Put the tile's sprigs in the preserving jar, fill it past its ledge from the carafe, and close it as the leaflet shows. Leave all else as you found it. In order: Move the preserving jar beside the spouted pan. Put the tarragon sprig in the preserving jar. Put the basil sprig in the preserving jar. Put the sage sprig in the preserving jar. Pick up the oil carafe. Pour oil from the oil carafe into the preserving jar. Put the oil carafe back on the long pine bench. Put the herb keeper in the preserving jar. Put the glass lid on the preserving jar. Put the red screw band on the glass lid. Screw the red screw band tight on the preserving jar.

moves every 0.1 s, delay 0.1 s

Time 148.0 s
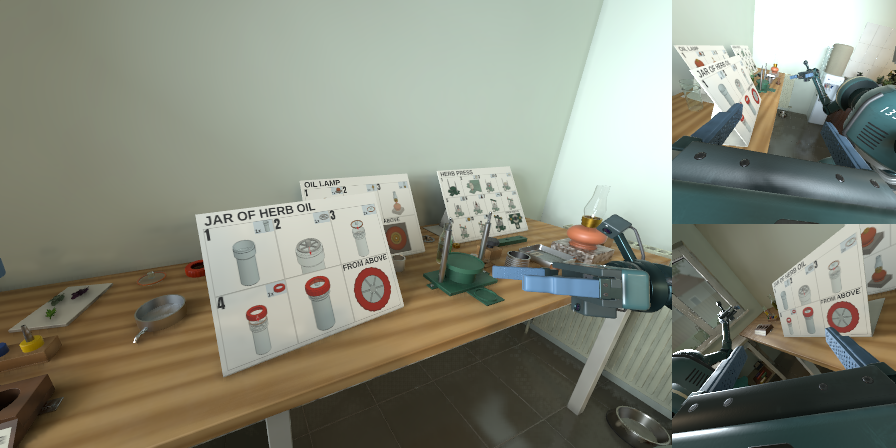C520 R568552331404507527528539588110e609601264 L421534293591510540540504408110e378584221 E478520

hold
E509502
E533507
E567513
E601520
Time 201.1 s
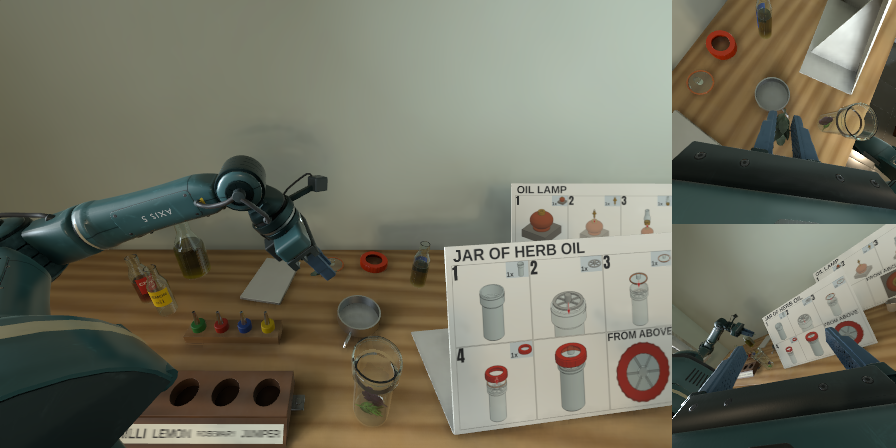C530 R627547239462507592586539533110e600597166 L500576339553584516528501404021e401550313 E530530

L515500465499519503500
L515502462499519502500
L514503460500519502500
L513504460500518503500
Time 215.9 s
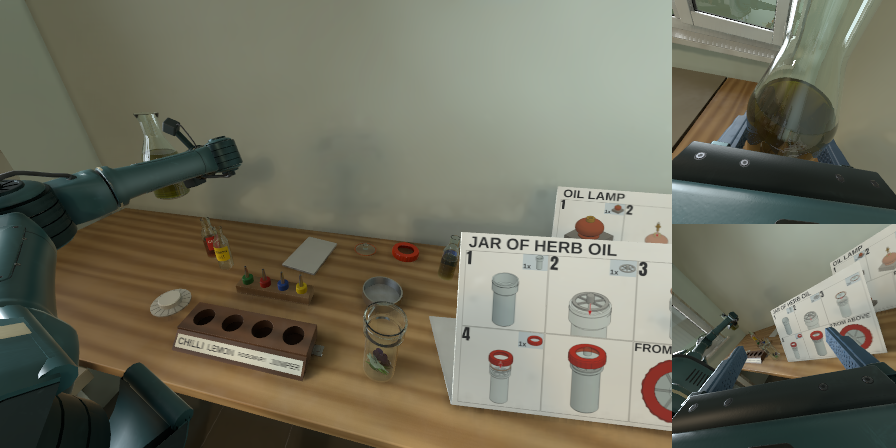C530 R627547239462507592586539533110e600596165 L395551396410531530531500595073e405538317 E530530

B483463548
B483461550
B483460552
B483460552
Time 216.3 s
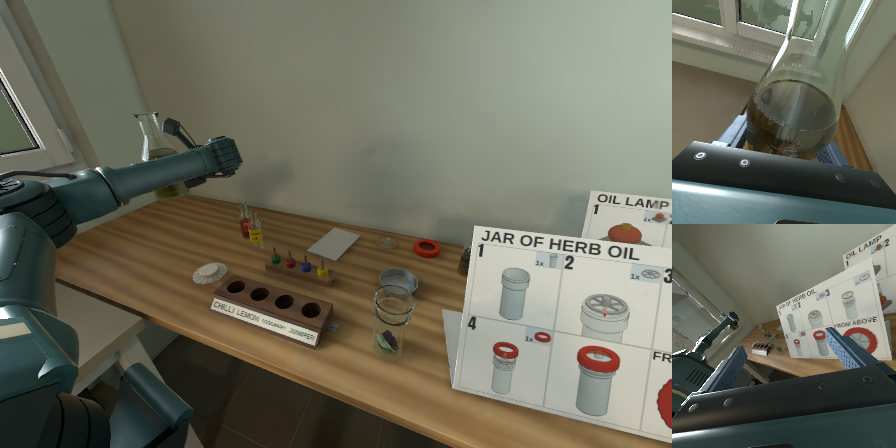C530 R627547239462507592586539533110e598596165 L395551396410531530531500595073e405538320 E530530

B482459553
B482458554
B481457555
B482458554
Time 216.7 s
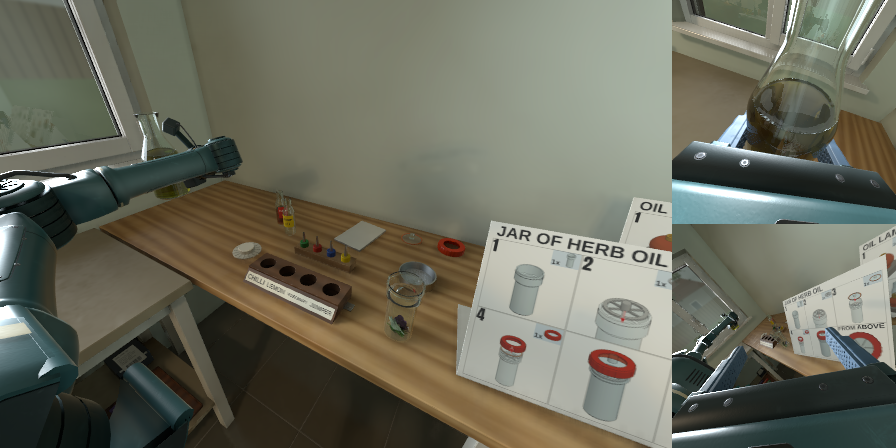C530 R627547239462507592586539533110e598596165 L395551396410531530531500595073e405538321 E530530

B482458553
B482459553
B482459553
B483461551
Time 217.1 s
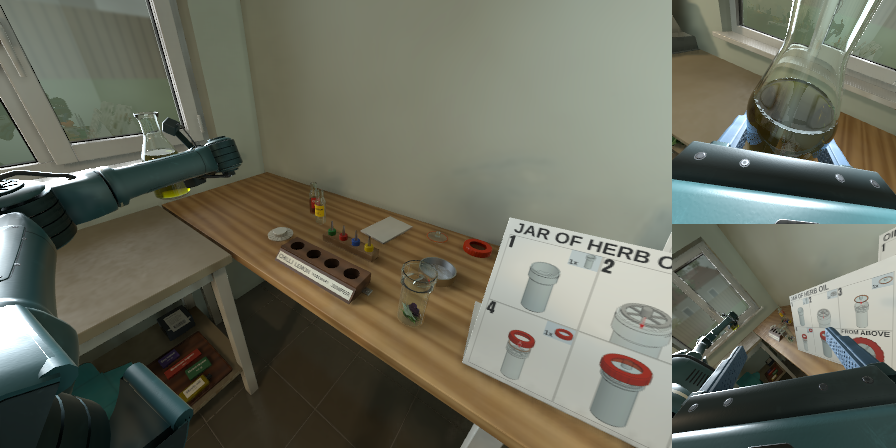C530 R627547239462507592586539533110e598596165 L395551396410531530531500595073e405538320 E530530

B483461550
B484464547
B484465545
B485467543
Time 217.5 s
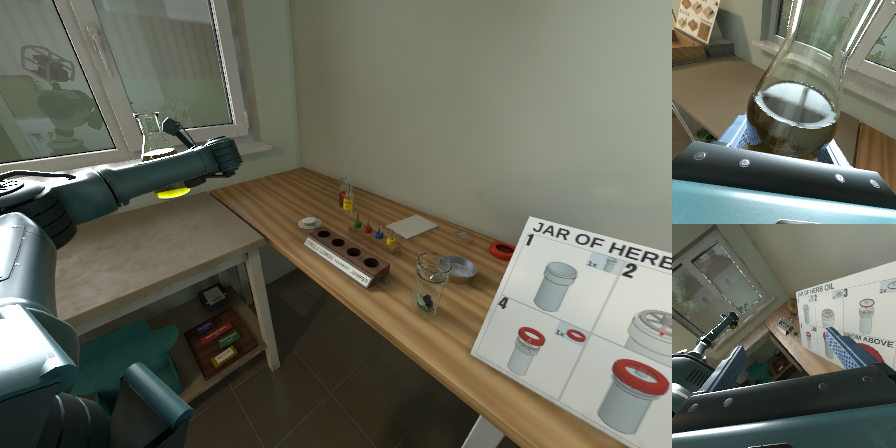C530 R627547239462507592586539533110e598596165 L395551396410531530531500595073e405538320 E530530

B486468541
B487470539
B488473535
B489476532
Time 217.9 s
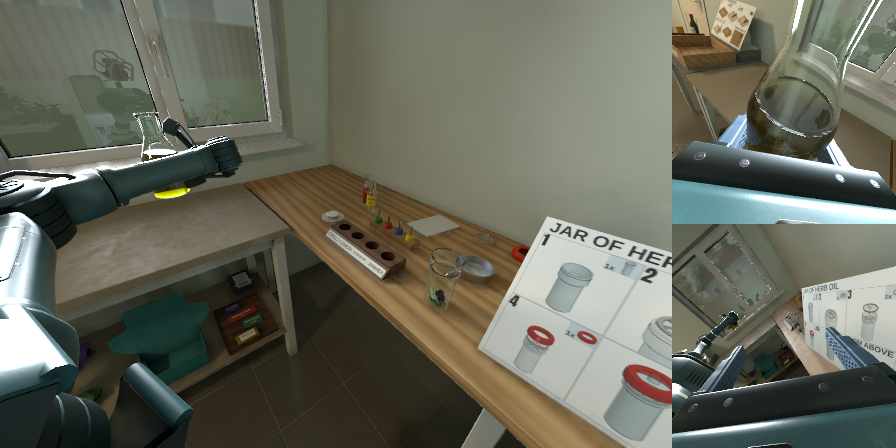C530 R627547239462507592586539533110e599596165 L395551396410531530531500595073e405538319 E530530

B490478528
B491481525
B492484521
B493487518
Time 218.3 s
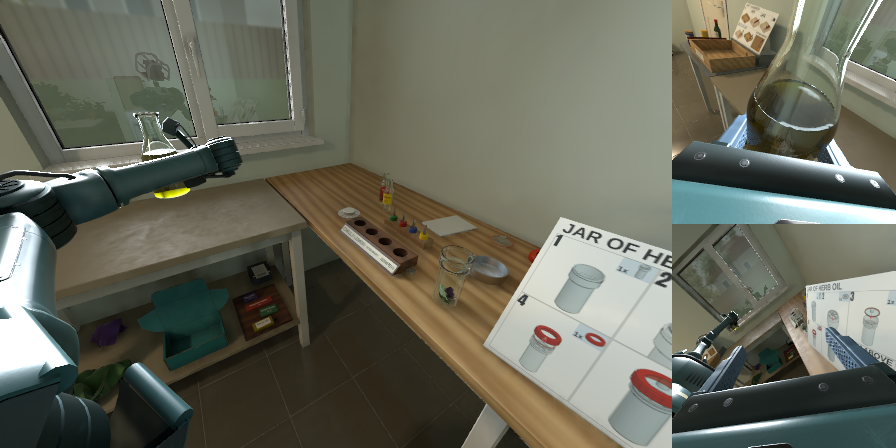C530 R627547239462507592586539533110e600596165 L395551396410531530531500595073e405538317 E530530

B495489514
B496492510
B498495506
hold
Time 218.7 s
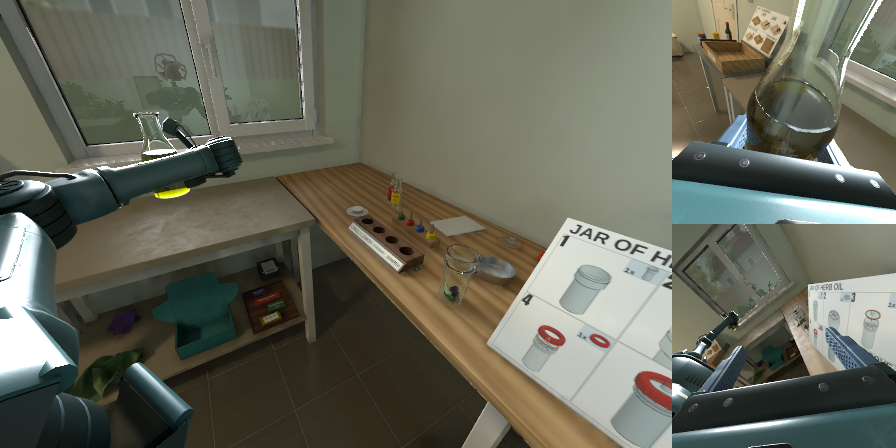C530 R627547239462507592586539533110e600596165 L395551396410531530531500595073e405538317 E530530

hold
hold
hold
R500501500 L502499499
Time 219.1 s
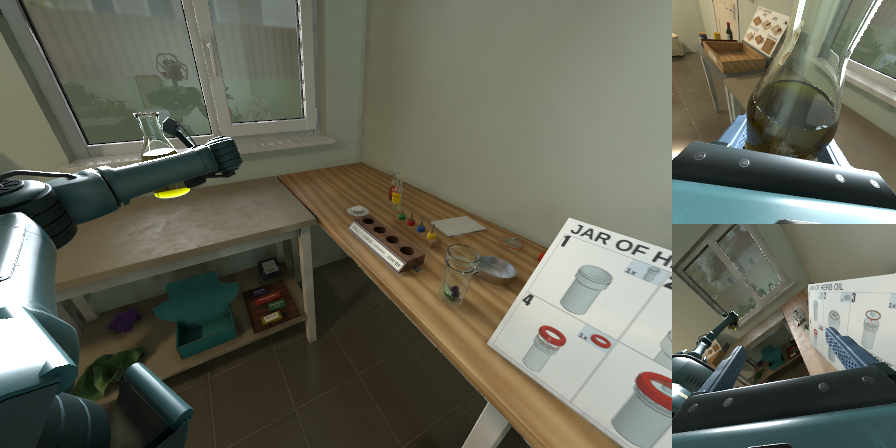C530 R627547239462507592586539533110e600596165 L395551396410531530531500595073e405538317 E530530

R497503505500500499500 L509501500500503500500
R492507512499501497500 L519503501500506500500
R486512523498501495500 L534506502500510500500
R481516532497502493500 L547509503500514500500
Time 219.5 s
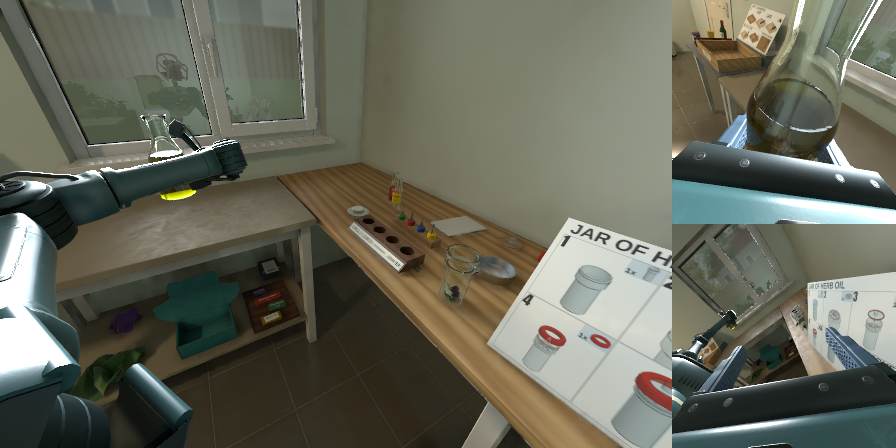C530 R625549243463509592588536531110e600597166 L400553396411531535536500593073e405538317 E530530

R478519537496502493500 L554511503500516500500
R476521538496502492500 L556512503500517500500
R475521539496502492500 L557513503500517499500
R475521540497502491500 L557513502500516499500
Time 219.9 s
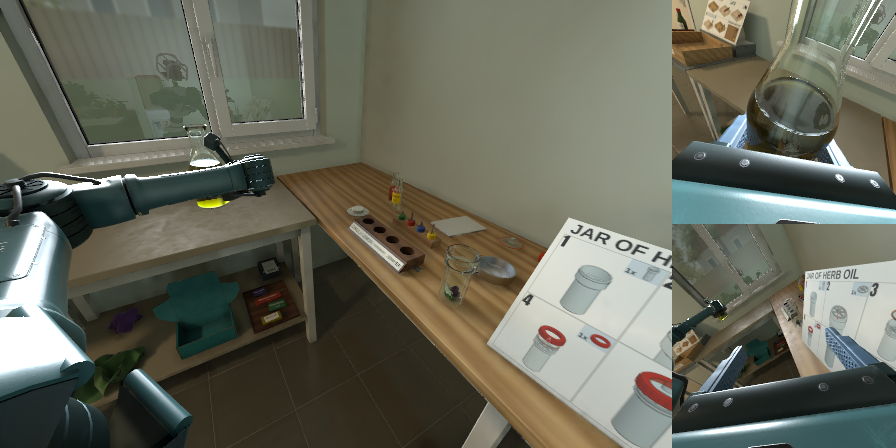C530 R616557259467519592592528528110e598599167 L423558398422530555558500582073e408539319 E530530

R475521540496502491500 L557512499500516500500e516497511
R475521540496503492500 L556511495499515500500
R475521540496503492500 L556510491500513500500e520495512
R475521540497502491500 L556512488500512500500e525488513
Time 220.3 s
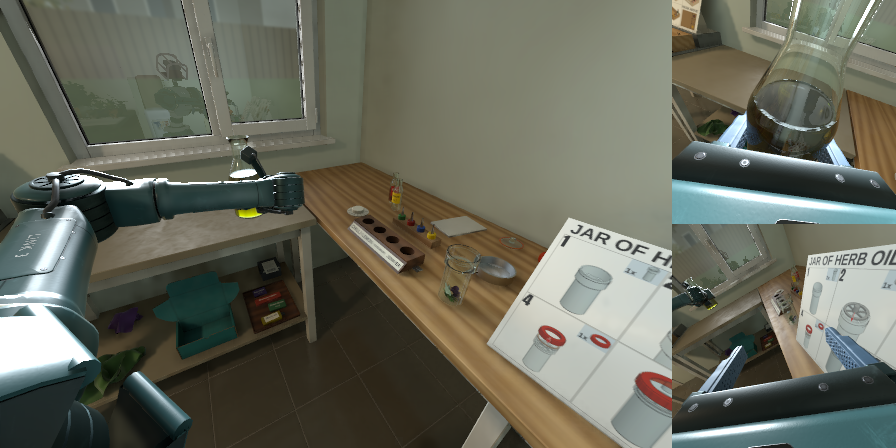C530 R605566276472528592596518523110e601598169 L447563397436531571574500567073e414539324 E530530

R476521540496502491500 L556511487500512500500e528486513
R476520539496502492500 L555510486499512499500e531485512
R477519538497502492500 L554511486499511499500e533491512
R479518535497502492500 L554511486500511500500e535491511
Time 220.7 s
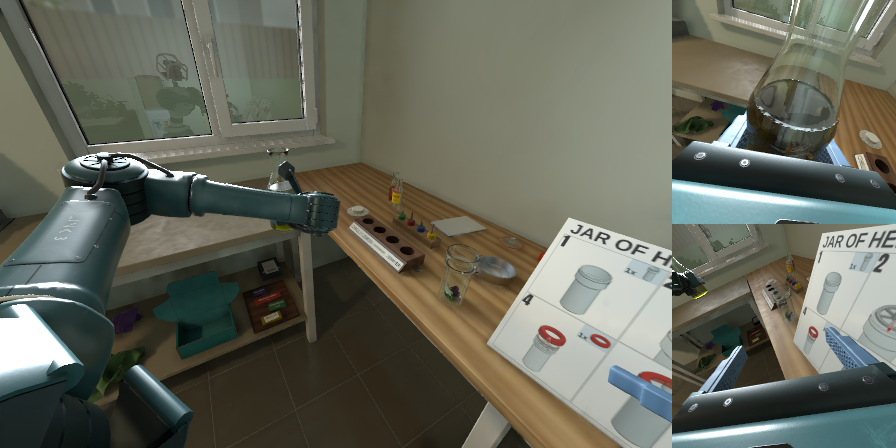C530 R595575293479536591598507520110e608595178 L470569391450531581585500553073e426534329 E530530

R484513527497502494500 L555511486500512500500e539492510
R489509518498501496500 L555511486500512500500e538495508
R495504508 L554512484500512500500e537502507
R499502502 L552514482500511500500e538501505
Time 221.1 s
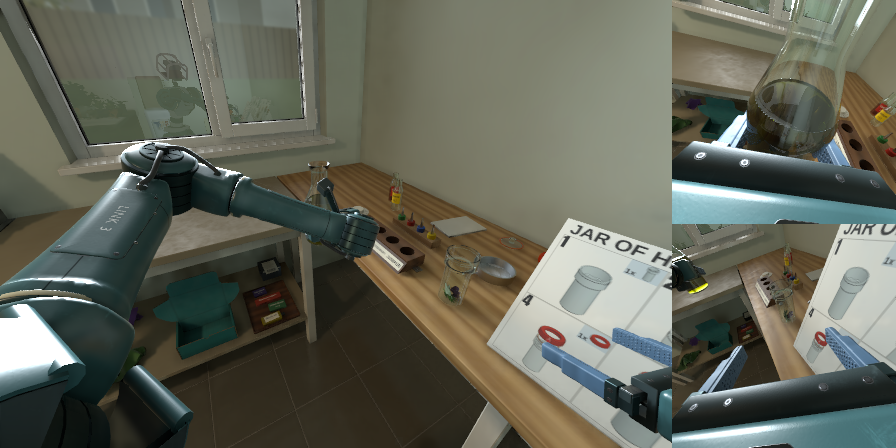C530 R589580304483541590598500518110e608599192 L494574385464531588592500538073e442531333 E530530

L550516478500511500500e541496502
L547519474500511500500e537502501
L545521472500511500500e535509500
L545523471499511499500e538512498
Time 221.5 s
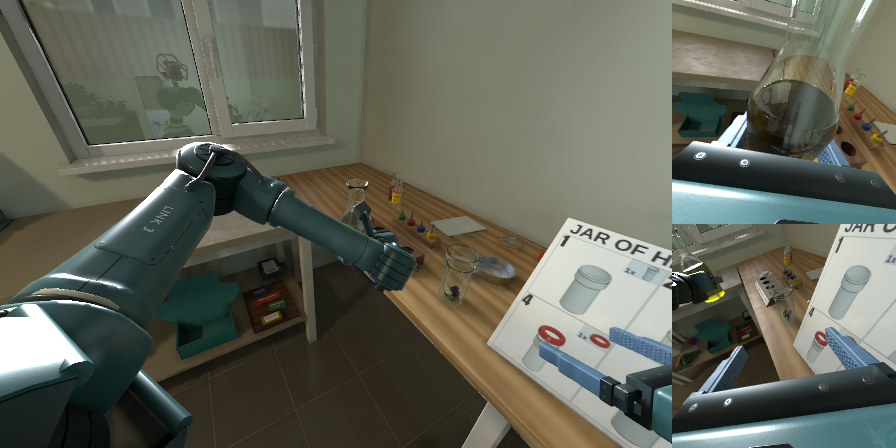C530 R589581304484541590598500518110e608600193 L512581377476530592597500525073e458531335 E530530

L545522471499511500500e542503494
L545521471500511500500e542504492
L544520471500511500500e538509491
L541520473500510500500
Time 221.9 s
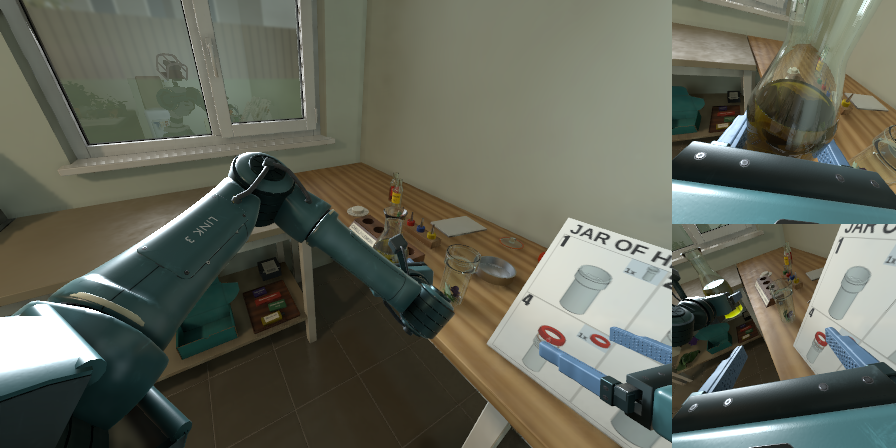C530 R589580304484541590598500518110e608600193 L533592363493530595600500507073e475535333 E530530

L531515480500508500500
L521510486500506499500
L510504493
L503500497499501500500
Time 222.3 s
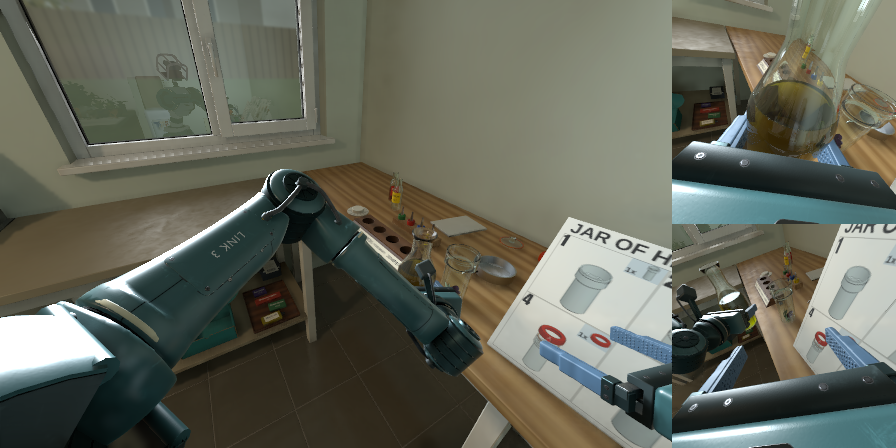C530 R589580304483541590598500518110e608600193 L545598355503530595600500497073e486540329 E530530

hold
L499498500
hold
hold
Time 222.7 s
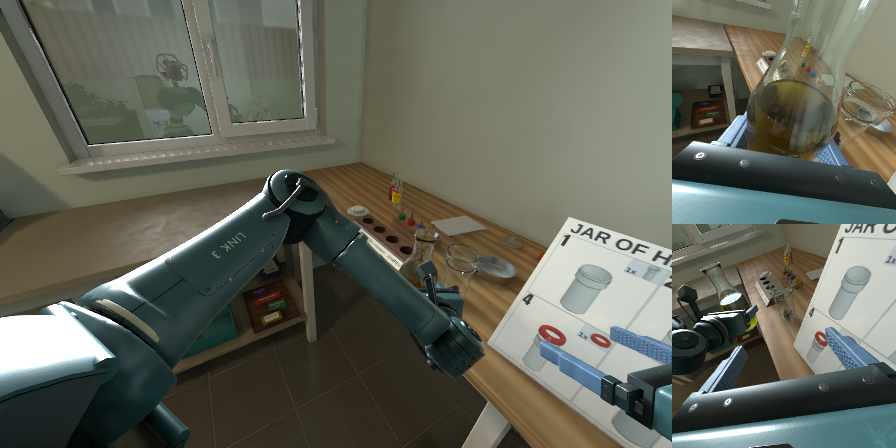C530 R589580304483541590598500518110e608600193 L545598355503531595600500497073e486540329 E530530

hold
L499499501
hold
hold
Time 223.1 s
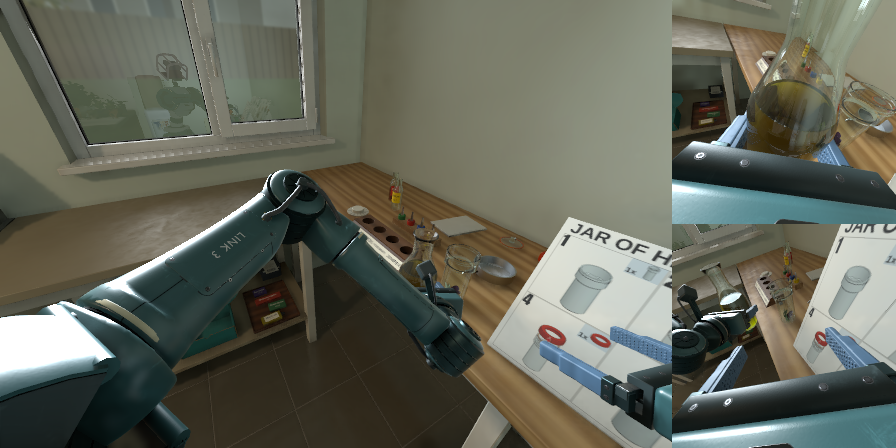C530 R589580304483541590598500518110e608600193 L545598356503531595600500497073e486540329 E530530

L500498499
hold
L499499502500500502500
L499500507500500504500
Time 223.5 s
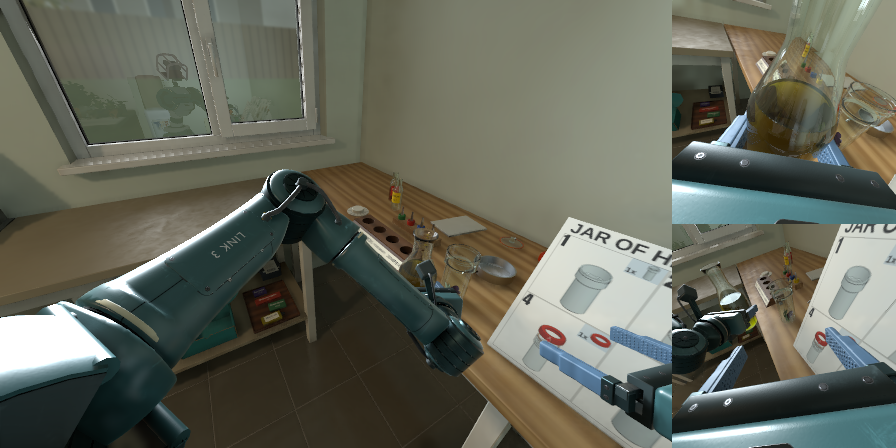C530 R589580304483541590598500518110e608600193 L545598356503531595600500497073e486540329 E530530

L498501515501500508500
L497503523501500513500
L496504528500500516500
L496504531500500517500
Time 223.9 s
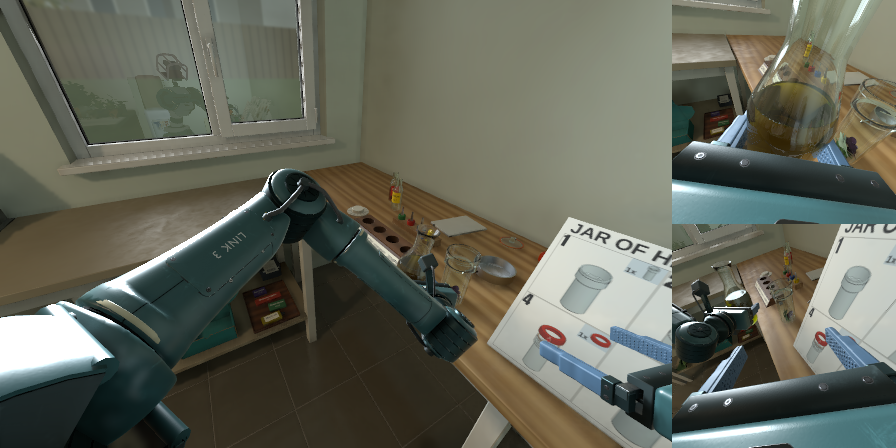C530 R589580304483541590598500518110e608600193 L544599362499530595599512497073e486540329 E530530

L496503528500500518500
L497501522501500519500
L499498514501501519500
L499495507500501519500
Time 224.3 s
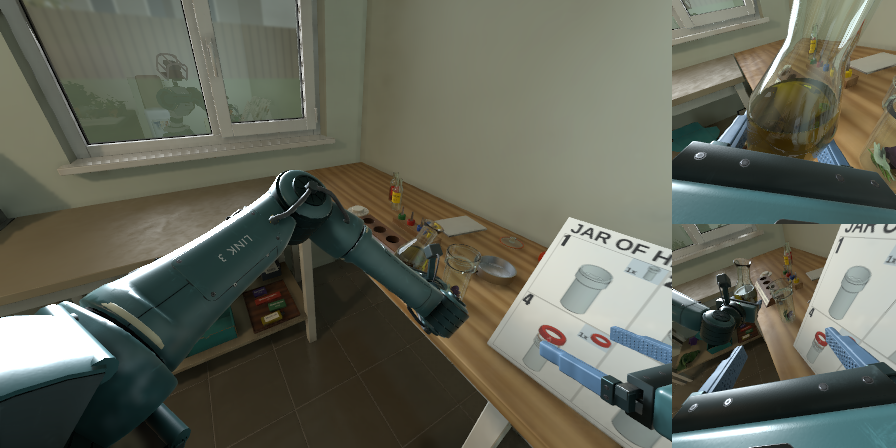C530 R589580304484541590598500518110e608600193 L543601374490528596591541497073e488540328 E530530

L499492501500500519500e513492493
L499491499501499519500
L500490499501500518500
L499489500500500518500
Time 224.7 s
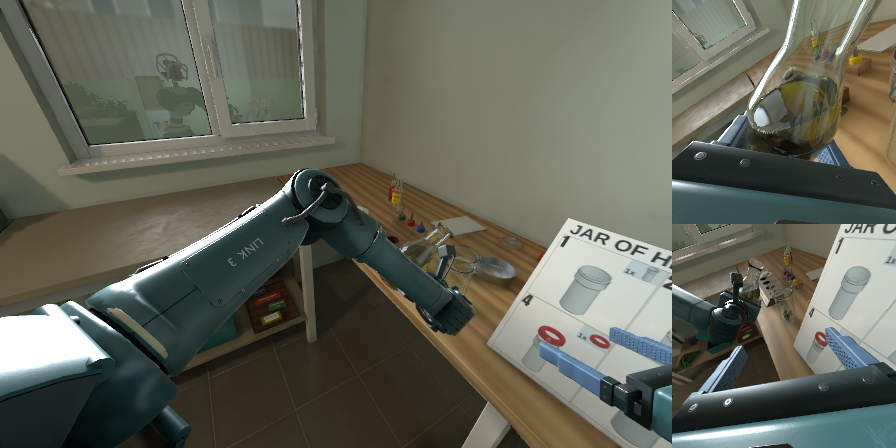C530 R589580304483541590598500518110e608600193 L542599375484524596578562498073e494538325 E530530

L498487500500500518500
L497488499501500518500
L497487499501500517500
L496487500501500517500
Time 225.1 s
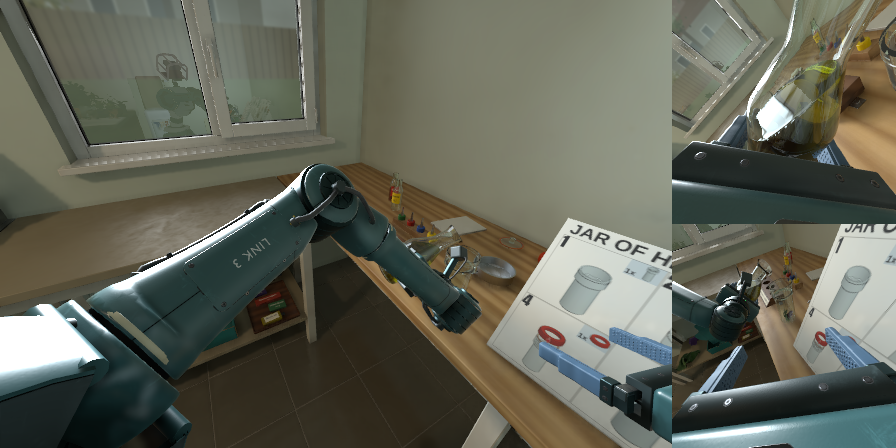C530 R589581304483541590598500518110e608600193 L541594375478517596556583498073e497536323 E530530

L497487500500500516500
L497488500500500514500
L497488500500500511500
L498489499500500509500
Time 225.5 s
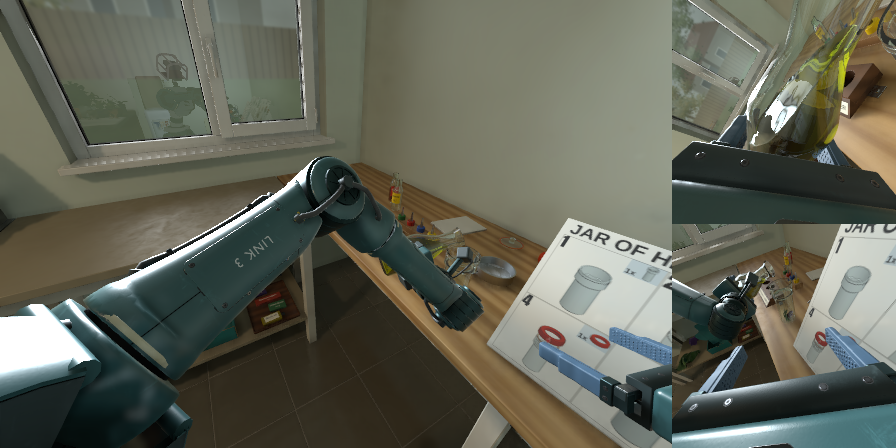C530 R589581304483541590598500518110e608600193 L540589376474511596536593499073e499533321 E530530

L499490499501500507500
L499491500501500506500
L499492500500500506500
L499492500500500505500
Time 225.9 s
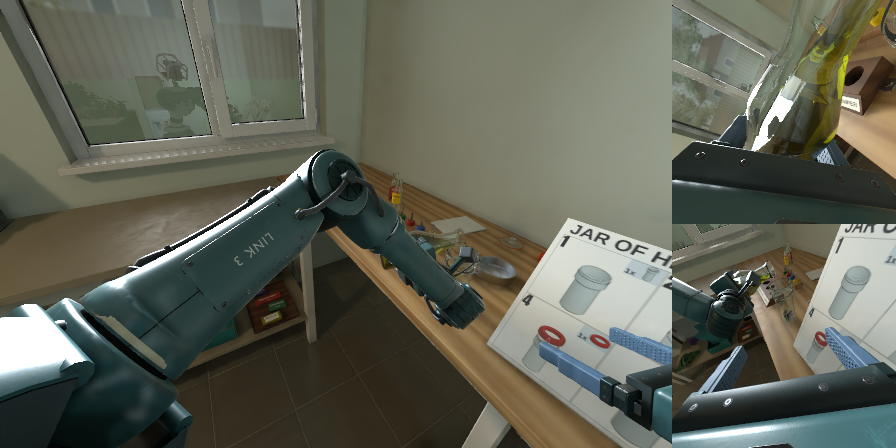C530 R589581304483541590598500518110e608600193 L539586376474508596526597499073e499531321 E530530

L500493499500500504500
L500493500500500504500
L500493500500500504500
L500493500500500504500
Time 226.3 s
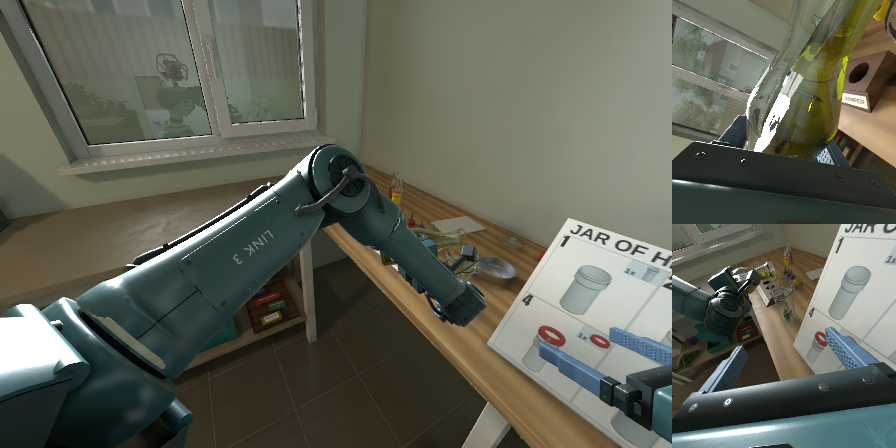C530 R589581304483541590598500518110e608600193 L539583376473506596519598499073e500529320 E530530

L500494499500500503500
L500494499500500504500
L500494500500500504500
L500494500500500504500
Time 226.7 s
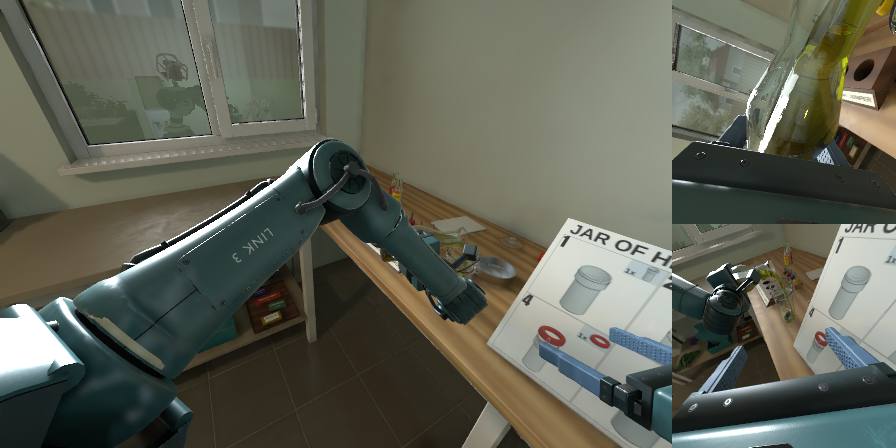C530 R589581304483541590598500518110e608600193 L539581375473504596513599499073e500528319 E530530

L500495500500500503500
L500495499501500503500
L500495499501500502500
L500495500500500502500
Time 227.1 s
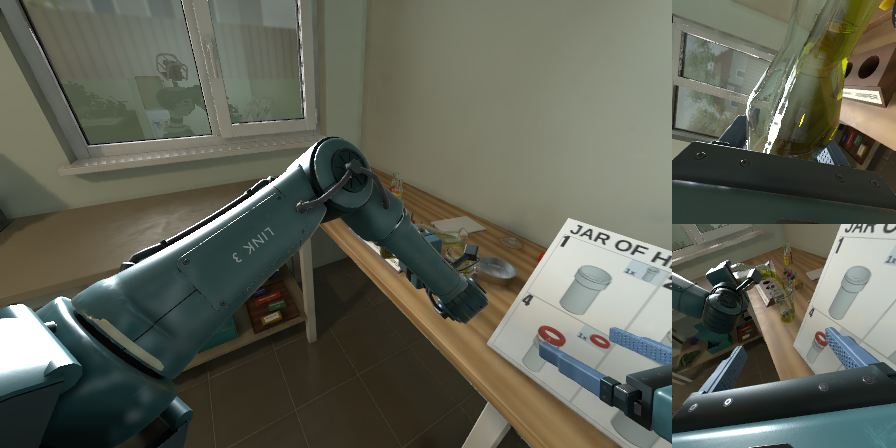C530 R589581304483541590598500518110e608600193 L539580376473503596509600500073e500527319 E530530

L500496500500500502500
L500496500500500502500
L500496499500500502500
hold
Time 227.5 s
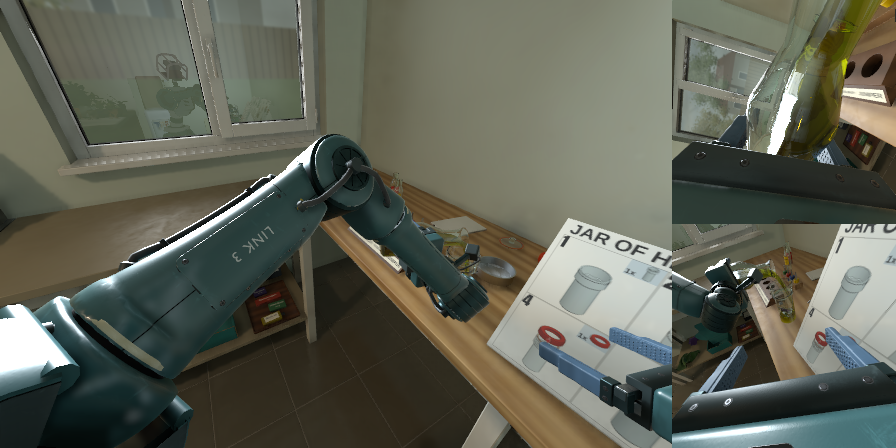C530 R589581304483541590598500518110e608600193 L539579376473501596505600500073e501526318 E530530

L500498500
hold
L500499500500500500500
hold
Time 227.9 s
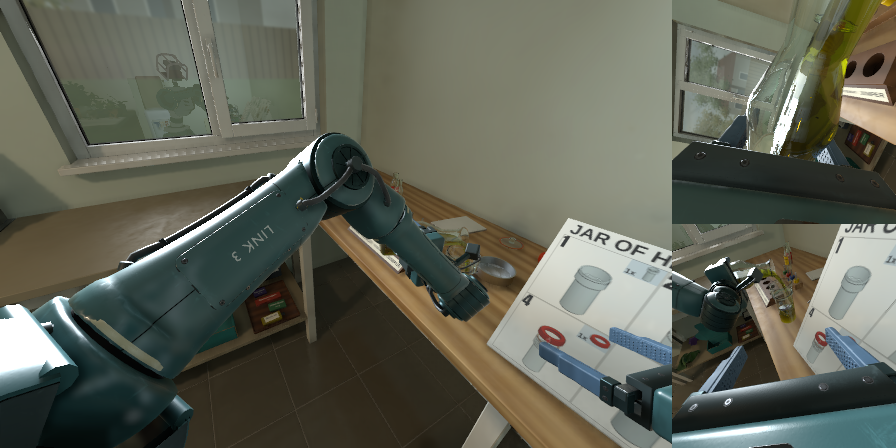C530 R589581304483541590598500518110e608600193 L539578376473501596504600500073e501526318 E530530

hold
hold
hold
L501499499
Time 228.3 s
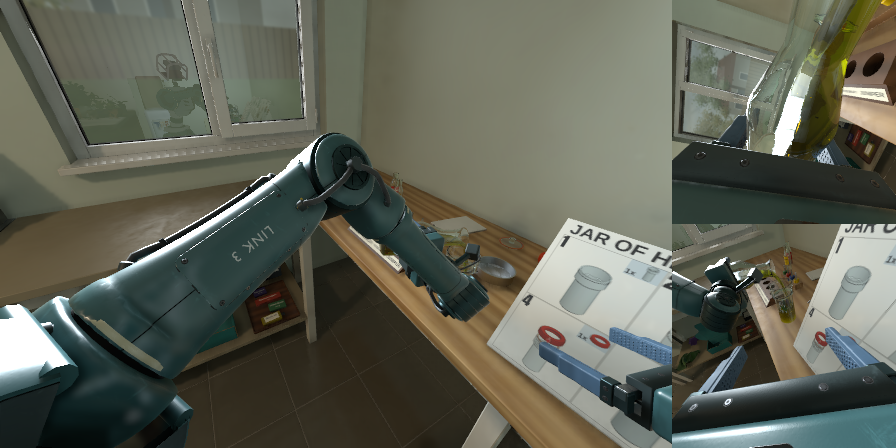C530 R589581304483541590598500518110e608600193 L539578376473501596504600500073e501526318 E530530

hold
hold
hold
hold
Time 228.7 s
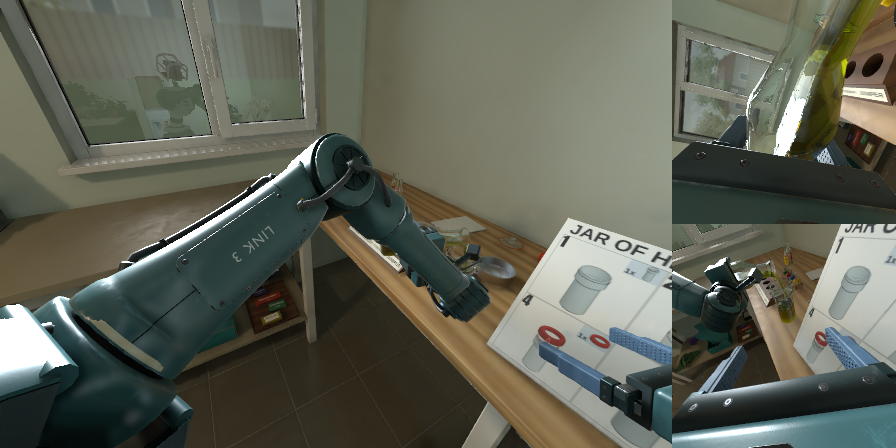C530 R589581304483541590598500518110e608600193 L540578375473501596504600500073e501526318 E530530

hold
L500498500500500501500e498502502
Le496504504
L499497500500500501500
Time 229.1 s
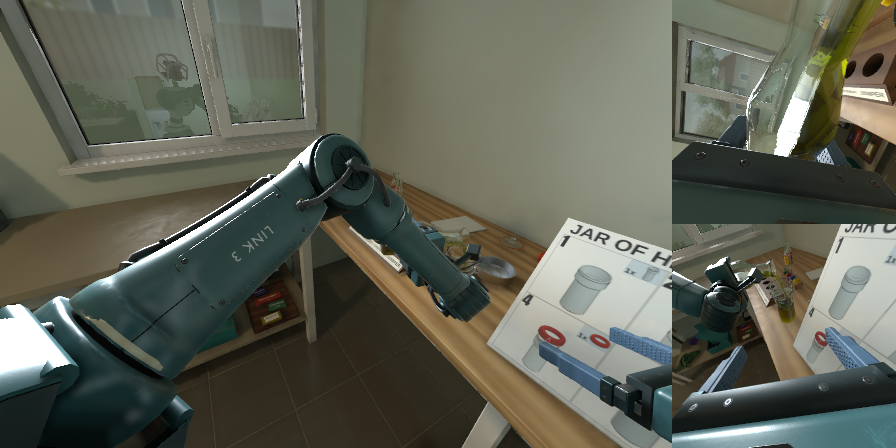C530 R589580304483541590598500518110e608600193 L540578375472501596503600500073e500526319 E530530

L500497500500500502500
L501496499
L501497499500500501500
L500497500500500501500
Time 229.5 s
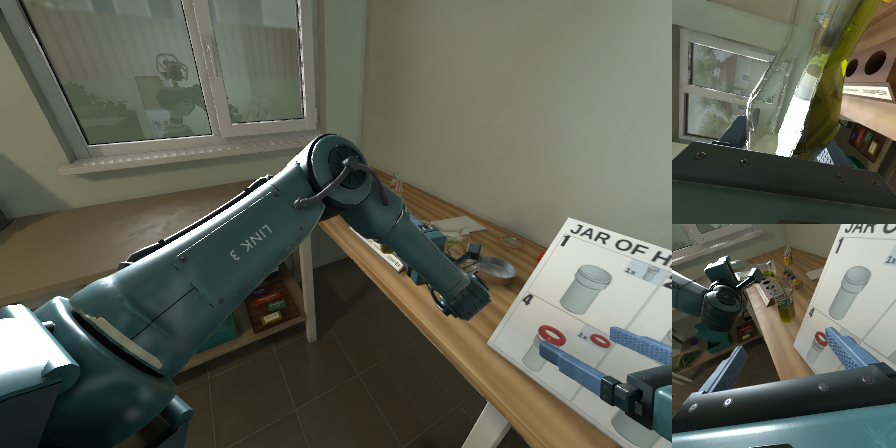C530 R589580304483541590598500518110e608600193 L540577375472500596501600500073e500526319 E530530

hold
L500499500
L500500499500500499500
L500502499500500498500
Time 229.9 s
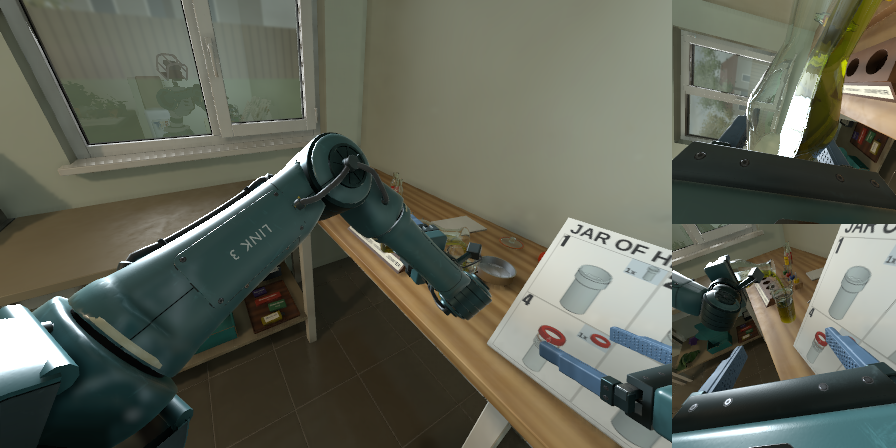C530 R589580304483541590598500518110e608600193 L540576375472500596500600500073e500526319 E530530

L499505500500500495500
L499507500500500493500
L499506500500500494500
L500503500500500496500
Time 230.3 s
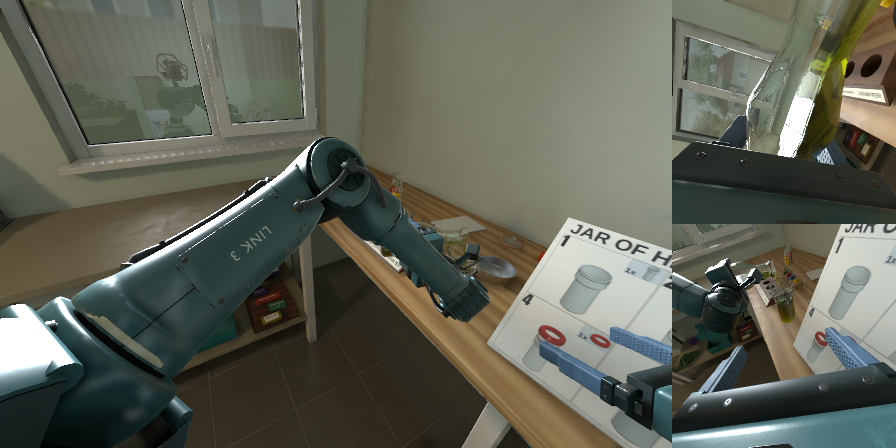C530 R589580304483541590598500518110e608600193 L540579375472502596507600500073e500527320 E530530

L500501500
hold
hold
L499500500
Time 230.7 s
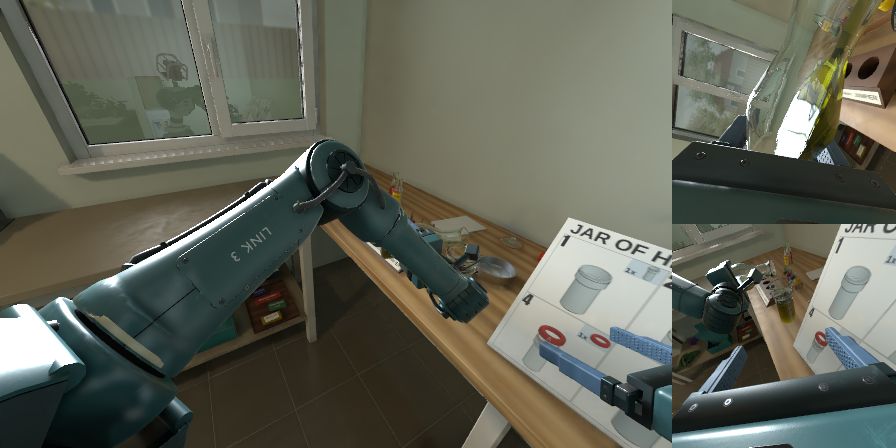C530 R589580304483541590598500518110e608600193 L540580375472502596509600500073e499528320 E530530

hold
hold
L500499499500500499500
hold
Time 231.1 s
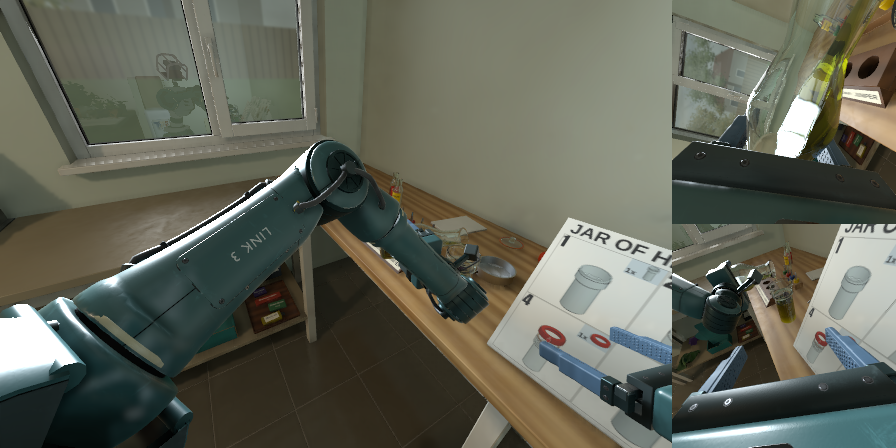C530 R589580304483541590598500518110e608600193 L539580375472502596509600500073e499528320 E530530

hold
L500499500
hold
hold
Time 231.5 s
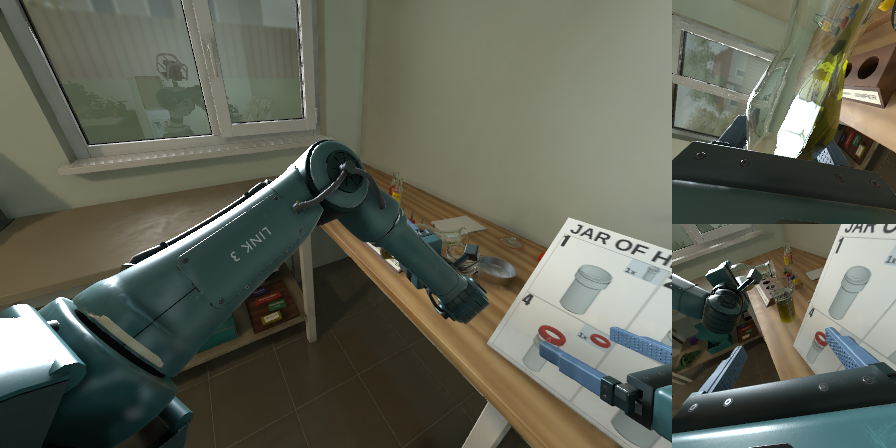C530 R589580304483541590598500518110e608600193 L539580375472503596510600500073e499528320 E530530

L500500500
hold
hold
L500499499500500499500
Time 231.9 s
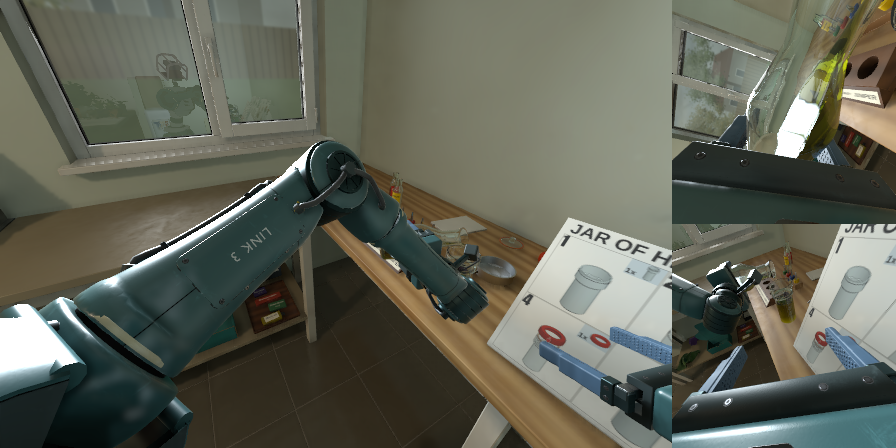C530 R589580304483541590598500518110e608600193 L539580375472503596510600500073e499528320 E530530

hold
L500499500
hold
hold
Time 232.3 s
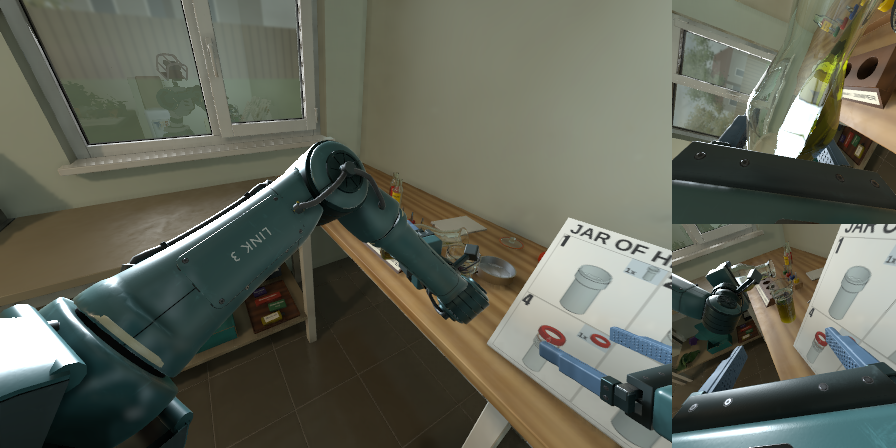C530 R589580304483541590598500518110e608600193 L539580375472503596510599500073e499528320 E530530

hold
hold
hold
hold
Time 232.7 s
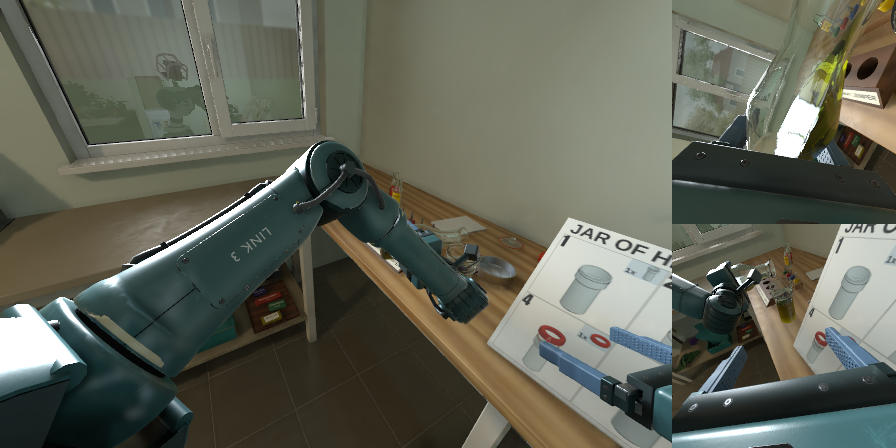C530 R589580304483541590598500518110e608600193 L539580375472503596510599500073e499528320 E530530

hold
hold
L500498500500500501500
L501496500500500503500
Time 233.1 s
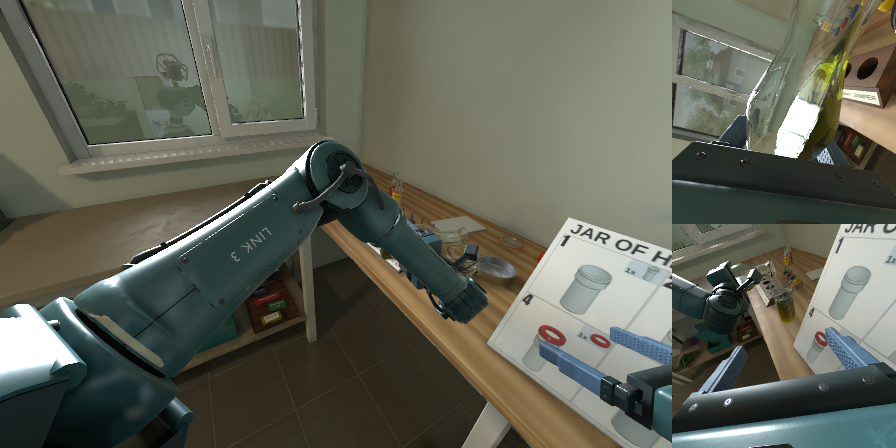C530 R589580304483541590598500518110e608600193 L539580375472503596510599500073e499528320 E530530

L501492500500500506500
L501488499500500508500
L502487499500500509500
L502487499500500509500
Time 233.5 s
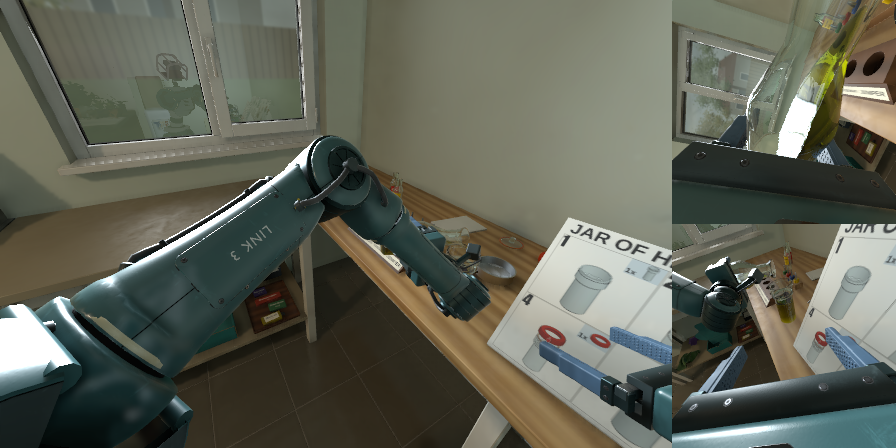C530 R589580304483541590598500518110e608600193 L540577375472501596502600500073e500527319 E530530

L502490500500500508500
L501492500500500506500
hold
L500497500
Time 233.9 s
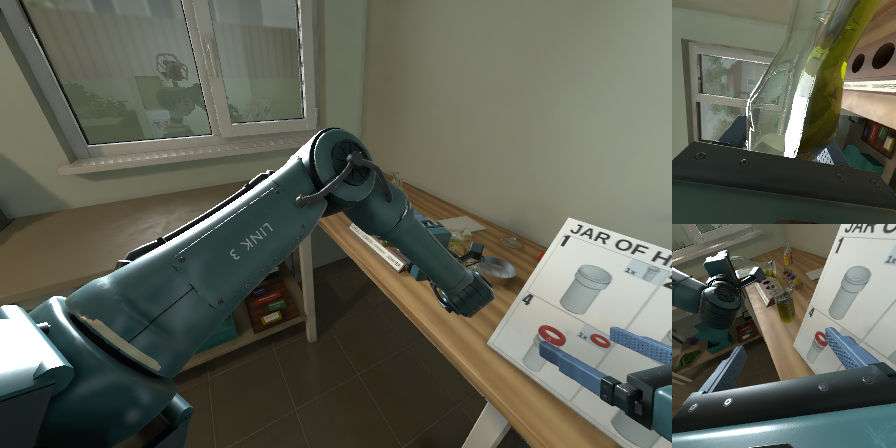C530 R589580304483541590598500518110e608600193 L540573375472497596491600500073e501524318 E530530

L500499500
hold
hold
hold
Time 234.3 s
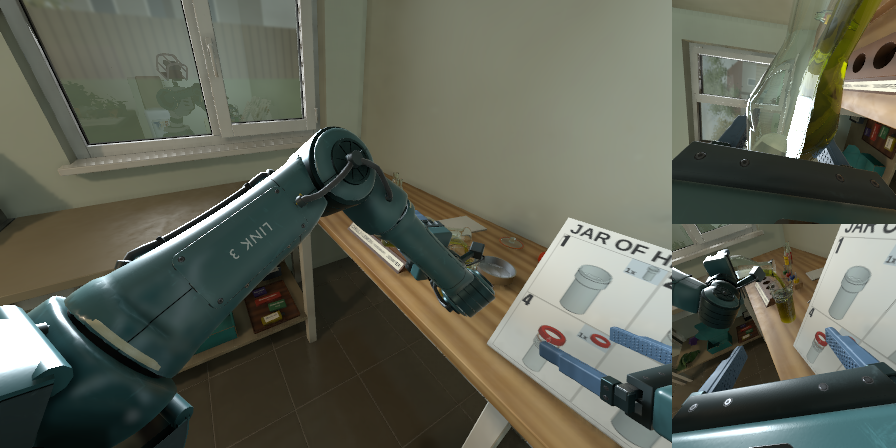C530 R589580304483541590598500518110e608600193 L541573375472497596490600500073e501524318 E530530

hold
hold
hold
hold
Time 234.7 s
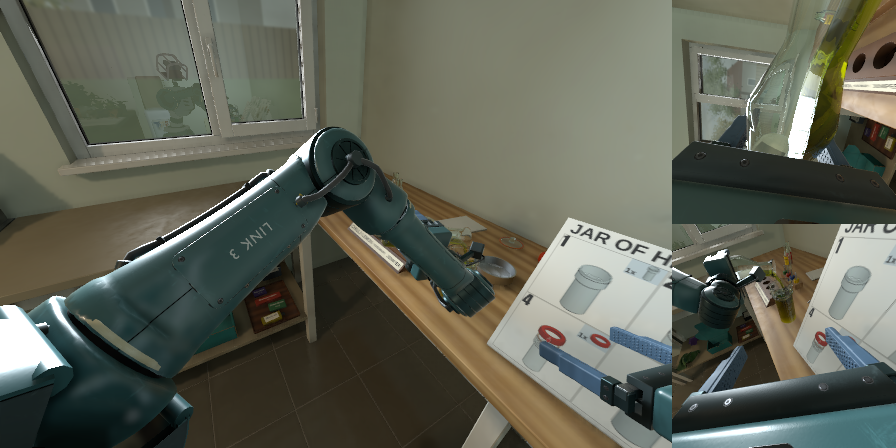C530 R589580304483541590598500518110e608600193 L541573375472497596490600500073e501524318 E530530

hold
L500498500500500501500
hold
hold
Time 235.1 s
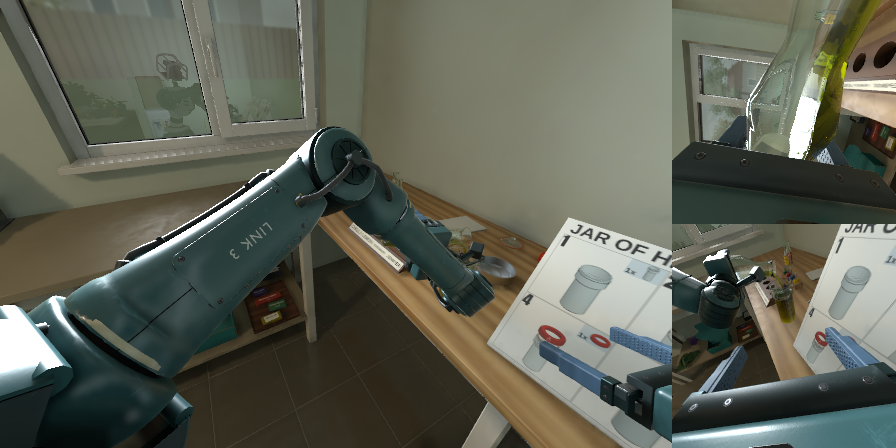C530 R589580304483541590598500518110e608600193 L540573375472497596489599500073e501524318 E530530

hold
hold
L500501499500500498500
L499504499500500495500
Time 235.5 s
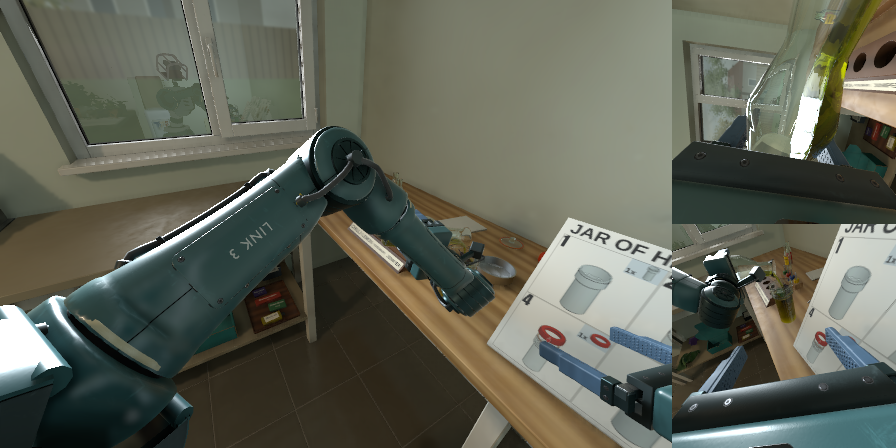C530 R589580304483541590598500518110e608600193 L541573375472497596489599500073e501524318 E530530

L498511500500500491500
L497516500500500487500
L498519500500500483500
L499521500500500481500
